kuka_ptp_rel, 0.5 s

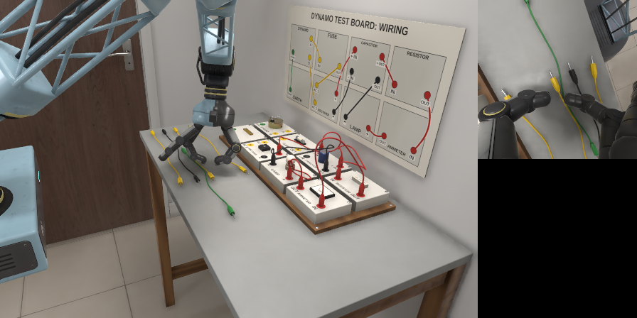R joints 22 51 59 110 130 -69 92, 585 168 37, -20 -19 -96, -87 49 8, 20, tips 0 -23 158, 30 125 157, 0 21 160, -30 125 157. Torso joints 478. Camera 241 -652 503, 42 79 -46, 89 -47 0

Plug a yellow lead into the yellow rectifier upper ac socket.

PTP_REL {A1 0.46, A2 0.92, A3 1.23, A4 2.55, A5 -5.91, A6 -0.29, A7 -8.43}
GRIP(20.5)
